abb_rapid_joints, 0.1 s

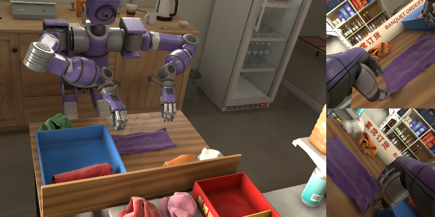R joints 134 23 -115 127 31 -78 98, 497 8 78, 31 -6 -95, 91 32 27, 42, tips 15 18 124, 21 75 125, 4 76 126, -12 76 122. L joints 109 87 -93 139 30 -45 67, 468 246 76, 27 -8 -96, -94 18 -28, 42, tips 15 -19 124, 21 -75 125, 4 -75 125, -13 -76 122. Torso joints 339. Base. Camera 1634 -404 927, -75 41 -52, 39 91 16
T_ROB_R: MoveAbsJ [133.9,23.3,-115.1,127.1,31.1,-78.4,98.4], vmax, fine, tool0;
T_ROB_R: g_MoveTo 42.4;
T_ROB_R: Set_thumb [14.6,18.2,124.4];
T_ROB_R: Set_index [21.0,75.4,125.3];
T_ROB_R: Set_middle [3.9,75.7,125.6];
T_ROB_R: Set_ring [-12.3,75.9,121.7];
T_ROB_L: MoveAbsJ [109.4,86.7,-93.1,138.5,29.8,-45.5,66.6], vmax, fine, tool0;
T_ROB_L: g_MoveTo 41.6;
T_ROB_L: Set_thumb [14.9,-18.5,123.9];
T_ROB_L: Set_index [20.9,-75.2,125.5];
T_ROB_L: Set_middle [3.7,-75.1,125.1];
T_ROB_L: Set_ring [-12.9,-76.0,122.0];
Set_torso [339.2];
Set_base [0.0,0.0,0.0];

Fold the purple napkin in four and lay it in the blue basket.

T_ROB_R: MoveAbsJ [135.9,27.0,-114.4,123.1,35.3,-64.6,88.3], vmax, fine, tool0;
T_ROB_R: g_MoveTo 42.8;
T_ROB_R: Set_thumb [14.7,17.8,124.4];
T_ROB_R: Set_index [21.0,75.5,125.3];
T_ROB_R: Set_middle [3.9,75.8,125.6];
T_ROB_R: Set_ring [-12.2,76.0,121.7];
T_ROB_L: MoveAbsJ [111.5,86.0,-91.6,135.1,43.9,-40.6,49.1], vmax, fine, tool0;
T_ROB_L: g_MoveTo 42.0;
T_ROB_L: Set_thumb [15.0,-18.2,123.9];
T_ROB_L: Set_index [20.9,-75.4,125.5];
T_ROB_L: Set_middle [3.7,-75.2,125.0];
T_ROB_L: Set_ring [-12.9,-76.2,121.9];
Set_base [0.0,0.1,0.0];
